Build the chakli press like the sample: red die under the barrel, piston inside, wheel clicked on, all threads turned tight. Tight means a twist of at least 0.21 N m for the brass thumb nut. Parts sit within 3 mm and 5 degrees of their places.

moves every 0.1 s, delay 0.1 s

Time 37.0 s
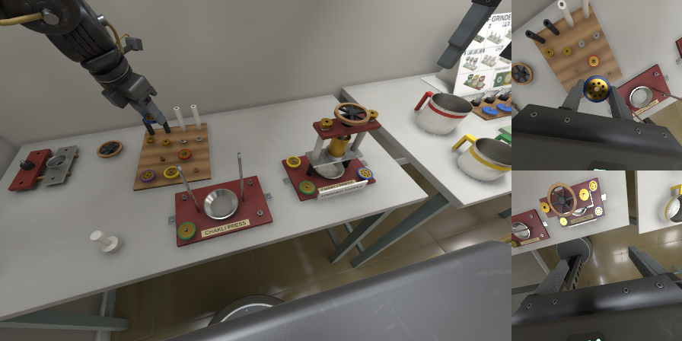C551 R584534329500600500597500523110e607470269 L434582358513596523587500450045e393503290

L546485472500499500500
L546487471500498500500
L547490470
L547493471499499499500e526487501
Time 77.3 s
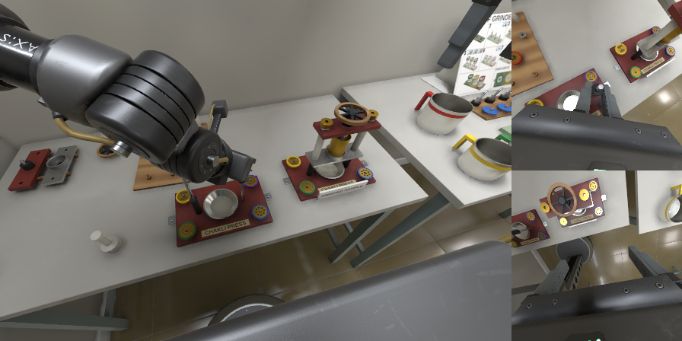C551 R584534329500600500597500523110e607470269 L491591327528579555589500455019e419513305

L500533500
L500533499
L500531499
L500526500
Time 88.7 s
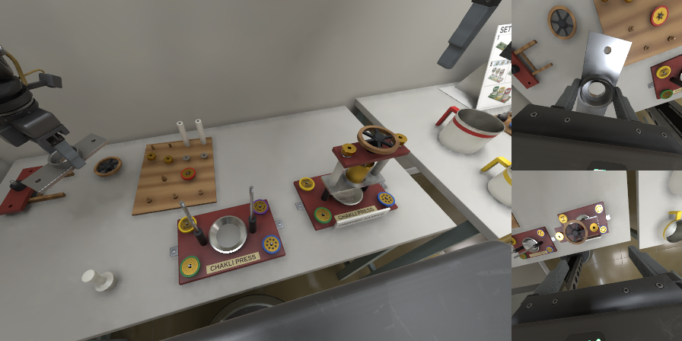C551 R584534329500600500597500523110e607471269 L398585325500600500589500455058e370503271

L556484484500518500500e520483506
L554485485500518499500e521483507
L555486484499519499500e524484509
L555487483499518499500e527485511
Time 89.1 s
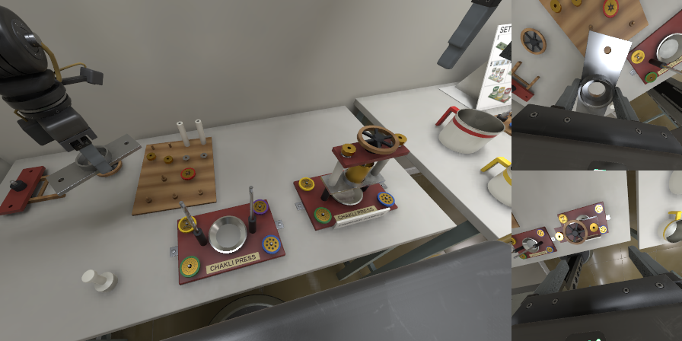C551 R584535329500600500597500523110e607471269 L421578318499600500574501433058e378496273

L557488483500518499500e530486511
L557489483500518500500e533486512
L557491483500517500500e536487513
L556493484499515499500e537488513
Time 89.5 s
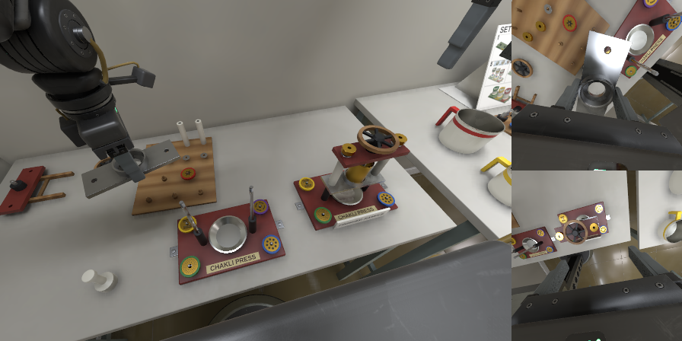C551 R584534329500600500597500523110e607471269 L444574311499600500554501416058e391490278

L557495483499515499500e540490513
L556497484500514499500e542493512
L555501484500512499500e543496512
L550504485500511499500e542499512
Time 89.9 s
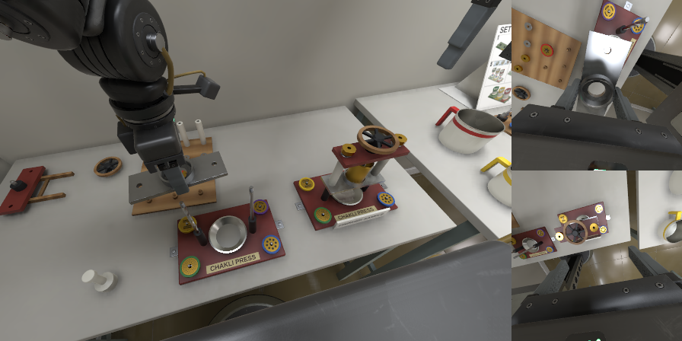C551 R584534329500600500597500523110e607470269 L468573304499600500535501406058e408485283

L537509488500508500500e533502512
L520511493500505500500e519505509
L508507497e508504505
Le502501501
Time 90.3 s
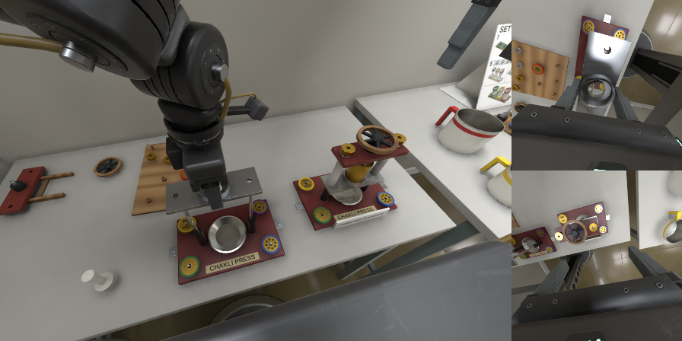C551 R584535329500600500597500523110e606471269 L480577299499600501525501403058e421486288

hold
hold
L501502500
L501507500
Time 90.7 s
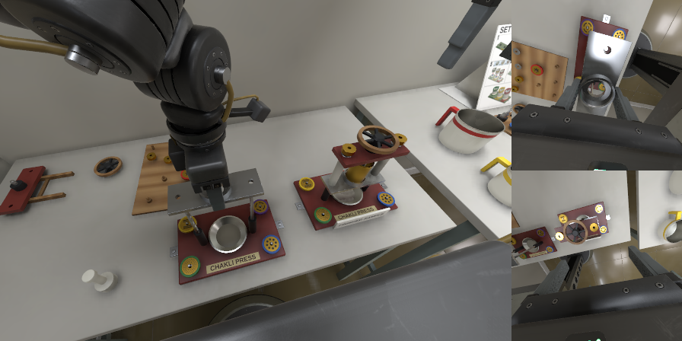C551 R584534329500600500597500523110e607471269 L481577299500600500525500403058e422487288

L500508500
L499506500
hold
L500500499
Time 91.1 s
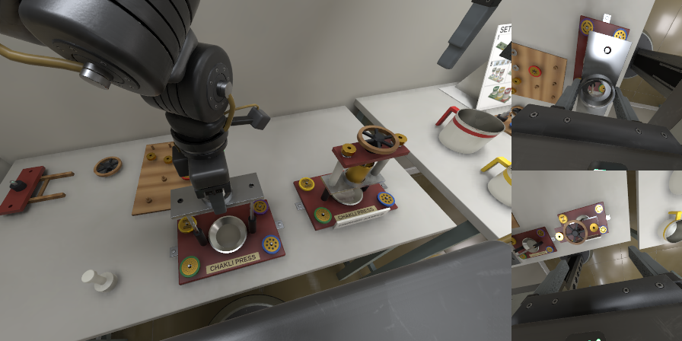C551 R584534329500600500597500523110e607471269 L481581299500600500524500403058e423489290

hold
hold
L500507500
L500515500
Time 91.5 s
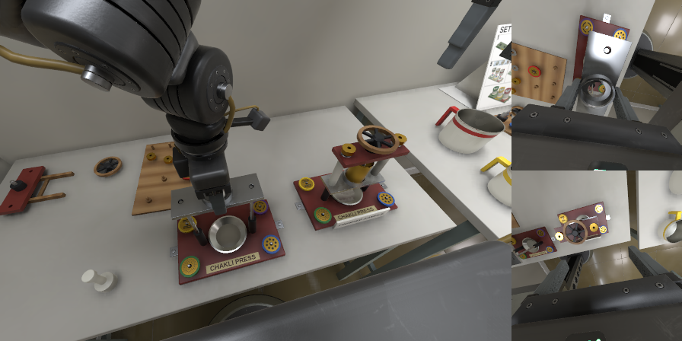C551 R584534329500600500597500523110e607471269 L481581299500600500524500403058e423489290

L500520500499501500500
L500521500
L500522499
L500522499e505513510
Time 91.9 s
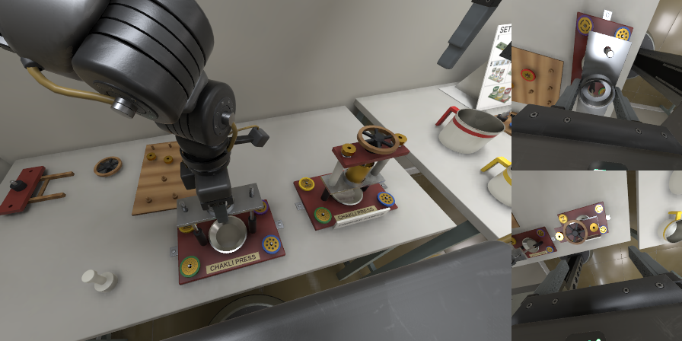C551 R584534329500600500597500523110e607471269 L481591299500600499524500403058e424494295

L500522499e505513510
L500522499e505514510
L500522500e505515510
L500522500e505516510
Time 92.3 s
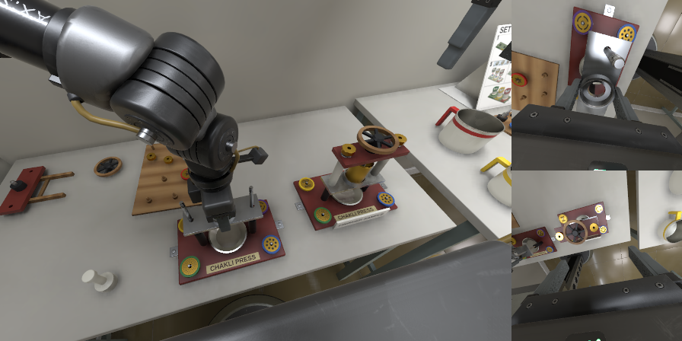C551 R584535329500600500597500523110e607471269 L481601299499600500524500403058e427501299

L500522499e505516509
L500520499e505515508
L500515500e503512506
L500510500e502508504
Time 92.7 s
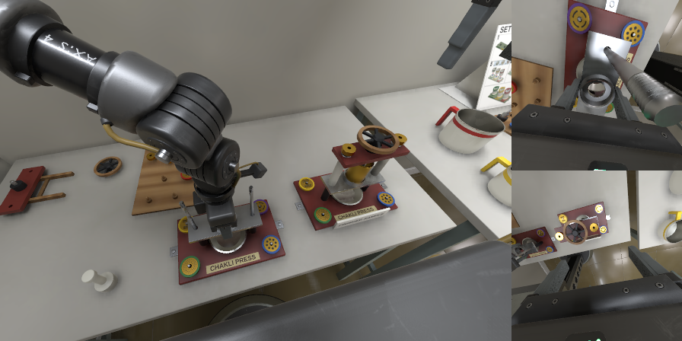C551 R584534329500600500597500523110e607471269 L481611299500600499524499403058e429508303

L500504499e501504502
hold
hold
hold
L499500500500500500512
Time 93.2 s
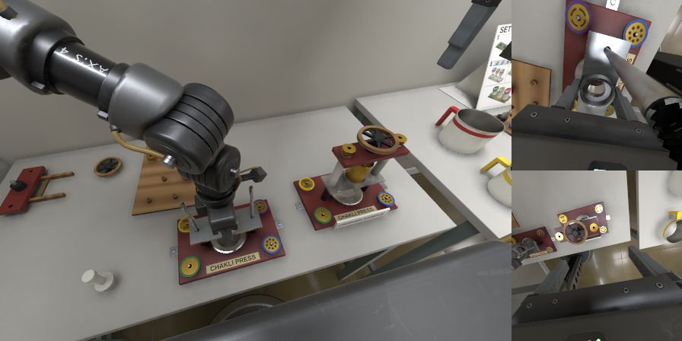C551 R584534329500600500597500523110e607471269 L481613299500600500524500403058e430511305

hold
hold
hold
L500495500
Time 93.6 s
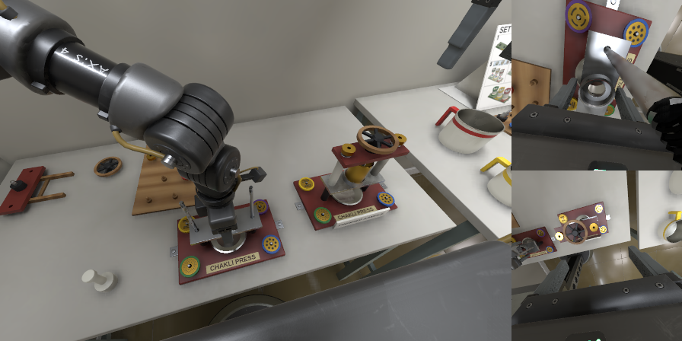C551 R584535329500600500597500523110e607471269 L481613299499600500524500403070e430511305

L500487500
L497476504500498500500
L492466511500496500500
L484464522500493500500e477475483
